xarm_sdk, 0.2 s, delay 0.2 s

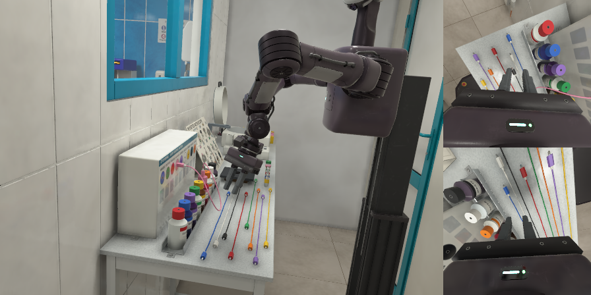R 424 -181 160, 22 3 -97, -91 35 -20, 23. L 425 202 191, 30 21 -93, 85 -49 17, 23. Base. Camera 330 1217 555, 13 -97 -22, -99 -15 8
right.set_servo_cartesian([423.7, -181.0, 160.3, -168.6, 6.3, -109.8])
right.set_gripper_position(178)
left.set_servo_cartesian([425.4, 202.1, 191.0, 169.8, -19.4, 63.5])
left.set_gripper_position(177)
base.move(0.0, 0.0, 0.0)

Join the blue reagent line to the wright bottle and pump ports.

right.set_servo_cartesian([434.7, -192.5, 123.0, -172.3, -8.7, -102.1])
left.set_servo_cartesian([430.3, 252.6, 143.1, 174.9, -21.8, 76.4])
base.move(-0.2, 0.0, 0.0)
